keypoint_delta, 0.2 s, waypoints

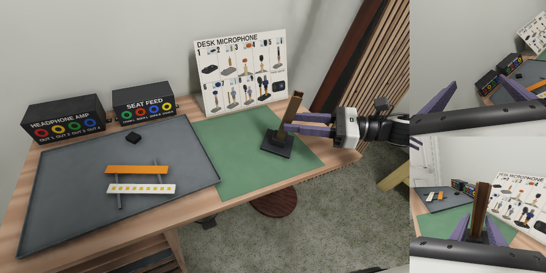R 262 388 436, -87 25 42, 44 0 90, 46. L -460 144 184, -7 28 96, 92 40 -5, 128. Base. Head -13 46. Camera 494, 0 72 69, 100 0 0

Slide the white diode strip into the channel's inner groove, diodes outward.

R511496493500501503501501503 L501500501 E505499
